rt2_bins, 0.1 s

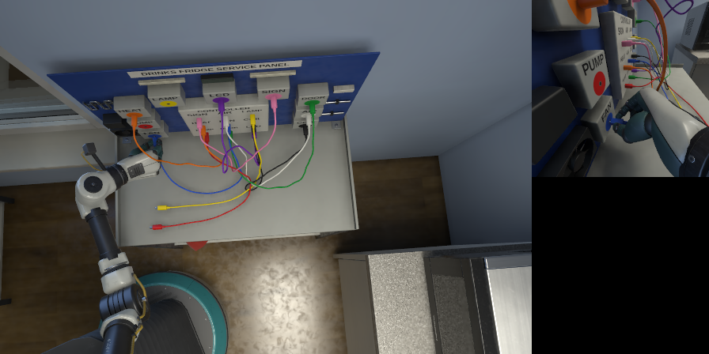R 553 -396 92, 59 -38 -71, -39 -91 16, 0, tips 14 38 124, 16 59 126, 6 45 62, -10 43 56, -22 41 51. Base. Camera 141 -557 1270, 16 -7 -98, -41 -91 0

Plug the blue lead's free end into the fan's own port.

0 128 128 128 128 128 128 255 129 126 128 128 130 127 128 128 128 128 128 128 128 128 128 128 128 128
